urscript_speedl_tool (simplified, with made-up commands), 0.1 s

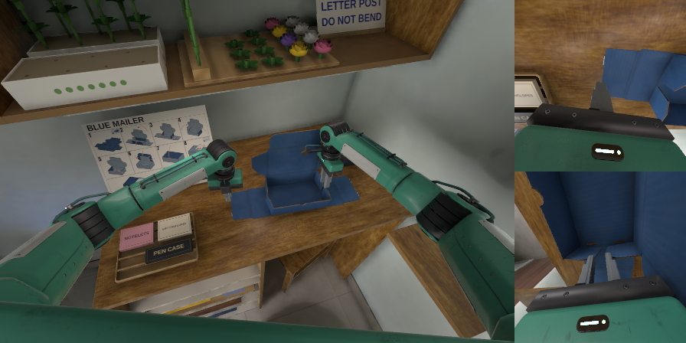R 256 673 528, 4 98 -18, -19 18 96, 21. L -103 681 463, 1 100 -5, 99 -1 11, 0. Base. Camera 745, 0 76 65, 100 0 0

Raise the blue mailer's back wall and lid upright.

right: speedl(in_tool([0.000, 0.000, 0.000, 0.00, 0.00, 0.00]), a=5)
right: rq_move(201)
left: speedl(in_tool([0.008, -0.031, 0.144, 0.00, 0.00, 0.00]), a=5)
left: rq_move(255)
set_base([0.000, 0.000, 0.00])
